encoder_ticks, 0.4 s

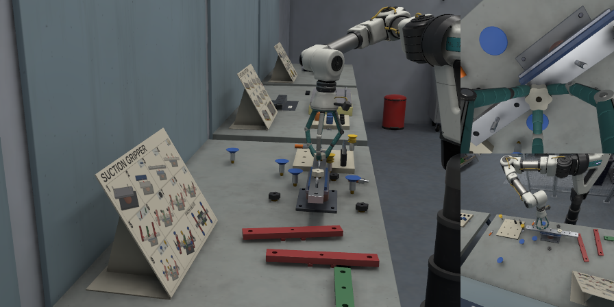R joints 76 113 -94 134 -99 72 -155, 221 -414 127, 4 0 -100, 100 -4 4, 26, tips 0 -17 197, 17 11 199, -17 11 199. Torso joints 457. Base. Camera 907 1117 603, -24 -93 -27, -97 25 0
2916,3329,979,3572,919,2866,281,26,0,-17,197,17,11,199,-17,11,199,457,0,0,2048

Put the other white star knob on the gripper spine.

2907,3327,987,3574,919,2867,286,62,0,22,180,-39,-22,160,38,-22,161,455,0,0,2048
